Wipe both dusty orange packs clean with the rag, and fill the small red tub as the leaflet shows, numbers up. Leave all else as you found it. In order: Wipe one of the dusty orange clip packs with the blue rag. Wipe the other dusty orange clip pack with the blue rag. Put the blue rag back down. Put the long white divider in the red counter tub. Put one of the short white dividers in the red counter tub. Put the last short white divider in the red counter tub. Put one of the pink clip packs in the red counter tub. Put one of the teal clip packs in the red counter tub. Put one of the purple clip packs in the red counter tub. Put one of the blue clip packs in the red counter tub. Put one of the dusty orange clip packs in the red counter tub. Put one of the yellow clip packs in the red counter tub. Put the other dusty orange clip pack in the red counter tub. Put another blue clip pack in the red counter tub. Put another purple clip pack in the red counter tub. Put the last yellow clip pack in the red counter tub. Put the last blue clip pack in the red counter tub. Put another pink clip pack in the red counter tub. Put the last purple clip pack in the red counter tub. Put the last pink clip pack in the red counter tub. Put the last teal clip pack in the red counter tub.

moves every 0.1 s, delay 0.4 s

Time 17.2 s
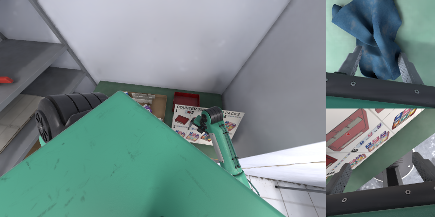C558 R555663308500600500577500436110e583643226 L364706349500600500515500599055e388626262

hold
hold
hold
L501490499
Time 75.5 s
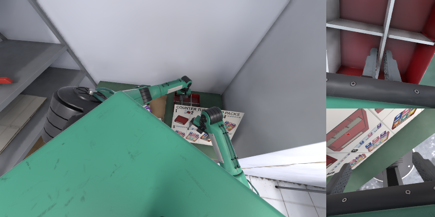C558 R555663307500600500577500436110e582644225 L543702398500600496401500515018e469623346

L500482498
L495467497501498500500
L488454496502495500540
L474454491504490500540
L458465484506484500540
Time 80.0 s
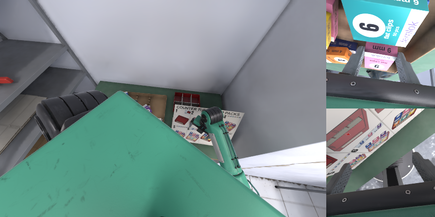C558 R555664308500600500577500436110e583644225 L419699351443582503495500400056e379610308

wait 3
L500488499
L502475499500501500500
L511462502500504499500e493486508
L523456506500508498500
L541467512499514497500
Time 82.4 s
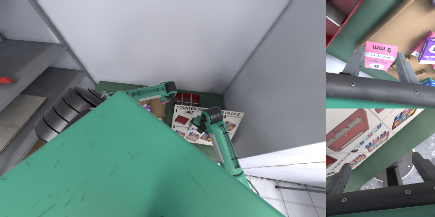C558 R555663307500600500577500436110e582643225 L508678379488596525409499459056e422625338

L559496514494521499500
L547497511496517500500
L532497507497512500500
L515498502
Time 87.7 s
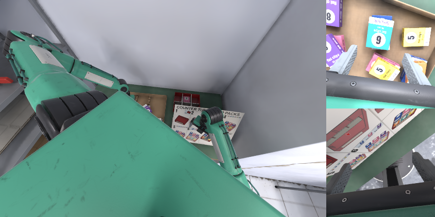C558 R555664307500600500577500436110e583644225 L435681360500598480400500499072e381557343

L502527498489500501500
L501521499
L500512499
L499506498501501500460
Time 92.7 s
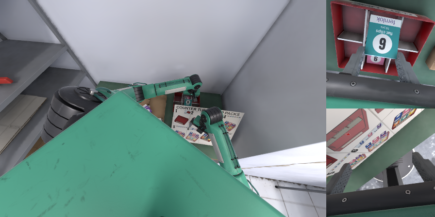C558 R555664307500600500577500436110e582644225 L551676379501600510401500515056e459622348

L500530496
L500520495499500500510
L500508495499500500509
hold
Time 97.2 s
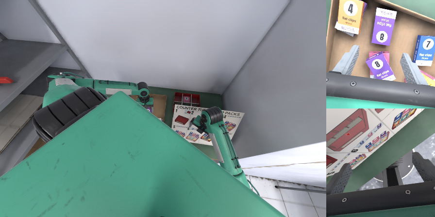C558 R555663307500600500577500436110e583644225 L470680353501598483400500498076e386592337

L499542497492500500500
L500532498
L500517499
L500507499
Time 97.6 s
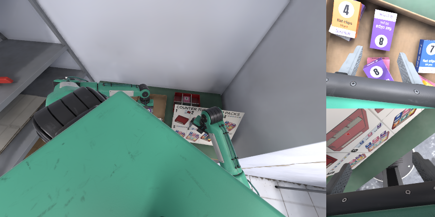C558 R555663308500600500577500436110e583644225 L469690353501596473400500498064e389599335

hold
hold
L500498499500500500460
L500499498500500500460
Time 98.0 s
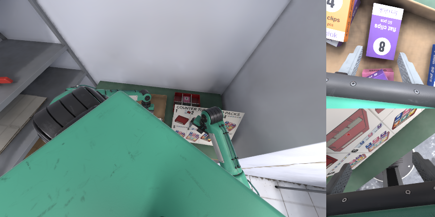C558 R555663307500600500577500436110e582643225 L469704352501594465400500498064e394609333

L500499498500500500460
L500499498500500500490
L500499499500500500490
L500499499500500500490
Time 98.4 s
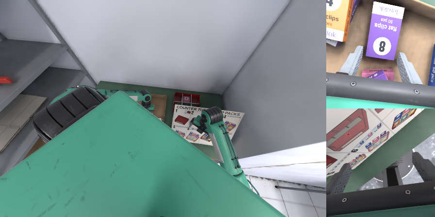C558 R555663307500600500577500436110e583644225 L469705352501594466400500498051e395609333

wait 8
L500488499
L500474500
L502458501501500500500
L508448505502501500500e492479509
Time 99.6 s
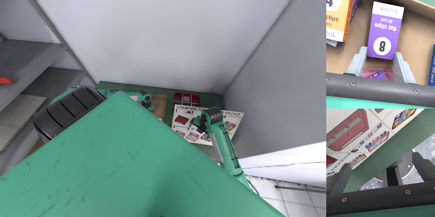C558 R555663307500600500577500436110e583644225 L469705352501594465400500498048e395609333

L523456517504502500500
L539472530506502500500
L550486539508502500500
L552492541510502500500
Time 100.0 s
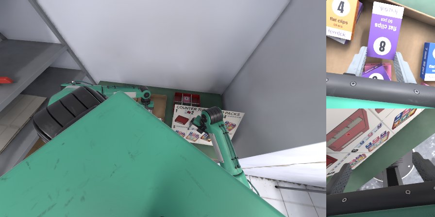C558 R555663307500600500577500436110e583644225 L469692353501594467400500498048e392604335

L553495540510502500500
L554495538511502499500
L556494536511503499500
L557494533511503499500
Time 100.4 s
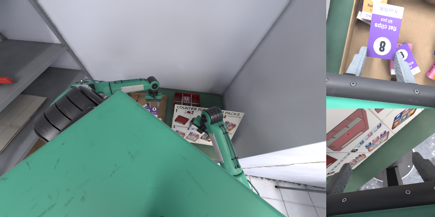C558 R555664308500600500577500436110e583643225 L486682366500597475400500501048e400607340

L560495530510503499500
L561495526510502499500
L563494522511502499500
L564494519511503499500
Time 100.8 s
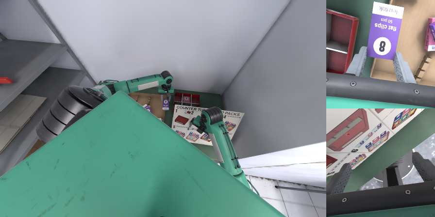C558 R555664307500600500577500436110e582644225 L509680382500599490400500505048e422615347

L565494516511503498500
L565495513510503498500
L564495511510502498500
L560495511509502499500
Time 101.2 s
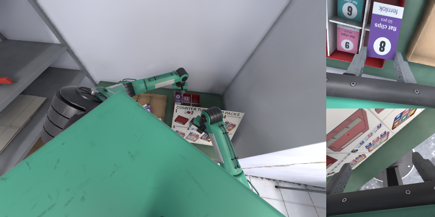C558 R555664307500600500577500436110e582644225 L535678393500600504400500509048e446618351

L548495508508502499500
L533496505506502499500
L516498502
hold
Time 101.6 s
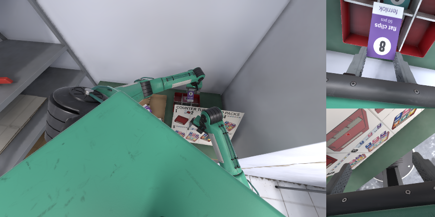C558 R555664307500600500577500436110e582644225 L561676400502598518401500512048e471616352

hold
hold
hold
hold
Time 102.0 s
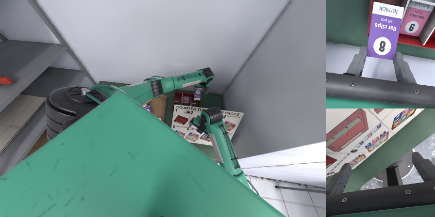C558 R554664307500600500577500436110e581644225 L573674402503597524401500514048e485612351

L500499498
hold
L500499498
hold
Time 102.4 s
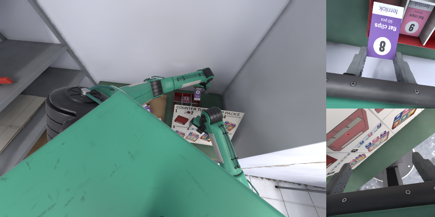C558 R554664307500600500577500436110e582644225 L573675402503597524401500514048e486612351

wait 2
L499509499
L498521499
L498533498
L498536499
L499530498
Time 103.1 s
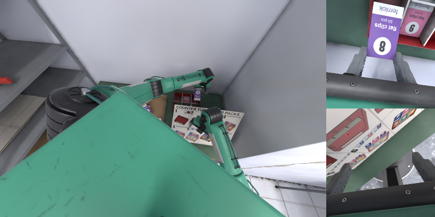C558 R554664307500600500577500436110e582644225 L573675402503597524401500514048e486612351

L499519497500500499510
L499508496500500500509
hold
hold
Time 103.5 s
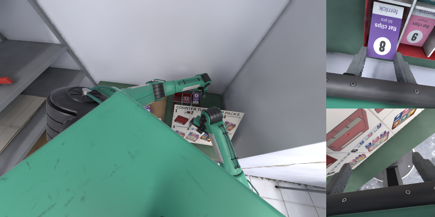C558 R555664307500600500577500436110e582644225 L573687402503597524401500514048e489615347

hold
L500499499
hold
hold
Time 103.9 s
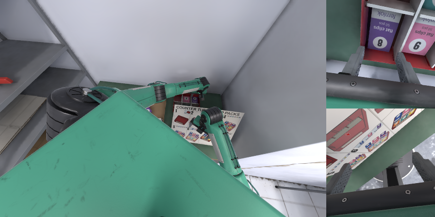C558 R554664307500600500577500436110e582644225 L572693401503597524401500514057e490616345

hold
hold
hold
L498498499
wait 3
L500487499
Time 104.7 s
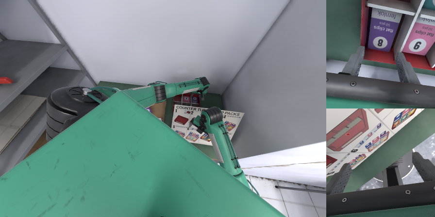C558 R555664307500600500577500436110e582644225 L573693402503597524401500514057e490616345

L497476499500498499519
L480470499499489499500
L461472498497478500500
L446481498496468500500
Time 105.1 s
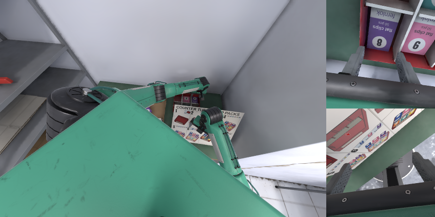C558 R555664307500600500577500436110e582644225 L572693402503597524401500514057e490616345

L439493497495462500500
L435499496495460499500
L436499496495459498500
L435499496496459498500
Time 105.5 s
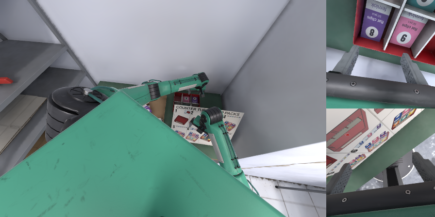C558 R554664307500600500577500436110e581644225 L564682401500597522400501498076e479617349

L436499496496459498500
L437499495496460497500
L438499496497460496500e456511482
L439499496498460496500
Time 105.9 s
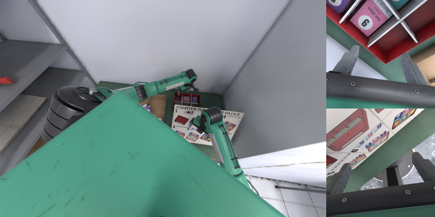C558 R555664307500600500577500436110e582644225 L539681400493599513416501445076e460622348

L439499496499460496500
L438498497500460496500
L439498497500460496500
L439498498501460496500
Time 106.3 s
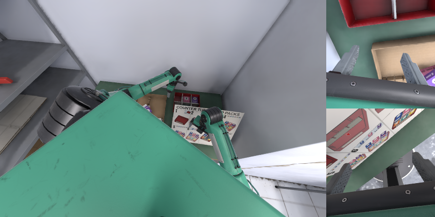C558 R555664307500600500577500436110e582644225 L513681399493600503461500408076e440626342

L439498498502460496500
L440498498502461496500
L440498499503461496500e475505466
L438498499504460497500
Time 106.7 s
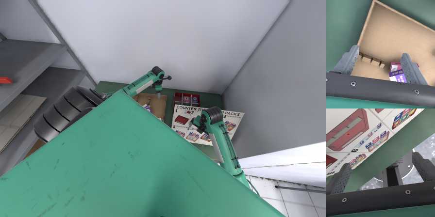C558 R555663307500600500577500436110e582644225 L487681398499600500519500402076e420628332

L439499498504460498500
L438498499504460499500
L439498499505461499500
L440498499505462500500
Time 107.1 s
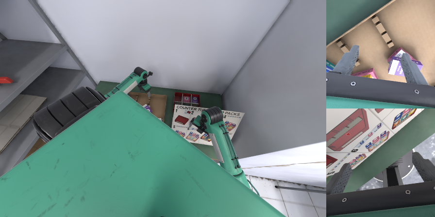C558 R555663307500600500577500436110e583644225 L462680398504600504570499429076e406629318

L444499498505465500500
L455499498504472501500
L468499498502480501500
L484499499501490501500
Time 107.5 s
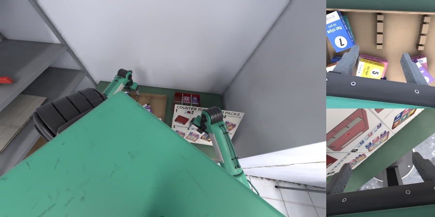C558 R555663308500600500577500436110e583644225 L436680398503599512598500480076e400632304

hold
hold
L501498499500500500500
L501500499501500500488
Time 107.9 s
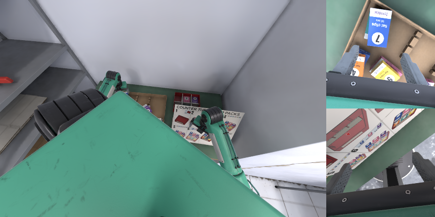C558 R555663308500600500577500436110e583644225 L416680397497599516598500522076e400634297

L501508498505500501500
L502518497509500502500
L502530497511501503500
L502537497511501503500
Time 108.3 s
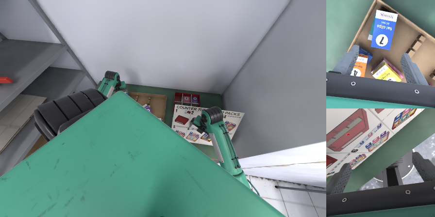C558 R555663308500600500577500436110e583643225 L415680397496599516597500524076e400634296

L501535498508501502500
L500526499
L500514499
L501507498
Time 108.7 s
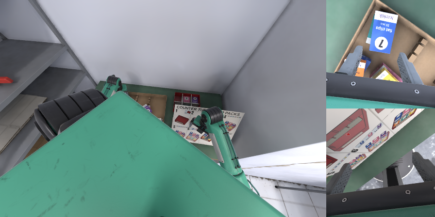C558 R555663308500600500577500436110e583643225 L415688397493596527597500524064e402637290

hold
hold
L500498499500500500460
L500498499500500500460
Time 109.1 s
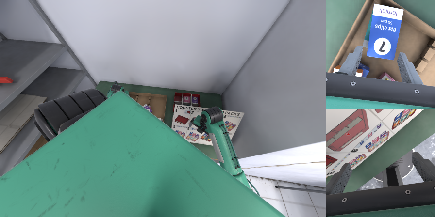C558 R555663308500600500577500436110e583643225 L416700397492594533597500523064e405639286

L500498499500500500460
L500499499500500500490
L500499499500500500490
L500498499501500500490
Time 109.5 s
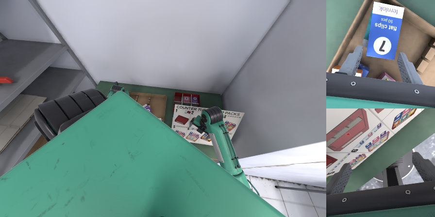C558 R555663308500600500577500436110e583643226 L416701397492594533597500523060e406640286

hold
hold
L500499499
hold
hold
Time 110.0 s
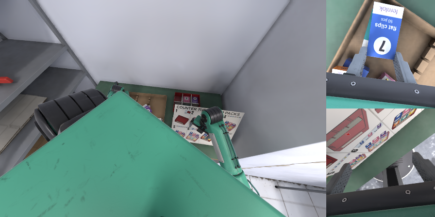C558 R555663308500600500577500436110e583643225 L416701397492594533597500523048e406639286

hold
hold
L501498499
hold
hold
L501499499500500500500
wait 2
L500488499
L501476499500501500500
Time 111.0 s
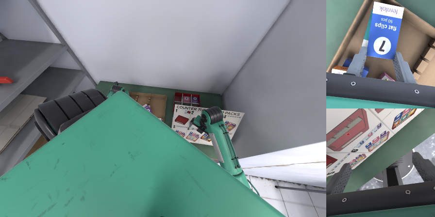C558 R555663308500600500577500436110e583643225 L416700397492594533597500524048e406640286

L506461500499505500500
L515454500498511500500
L529464500496522500500
L542481501494533500500
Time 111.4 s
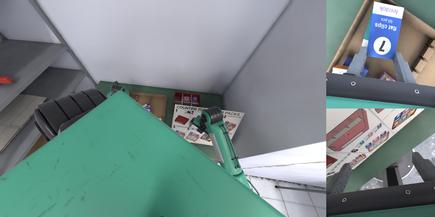C558 R555663308500600500577500436110e583643225 L416698397492594533597500523048e405639286

L548493501493538501500
L549496501493539501500
L548497501494538502500
L547497500494538503500
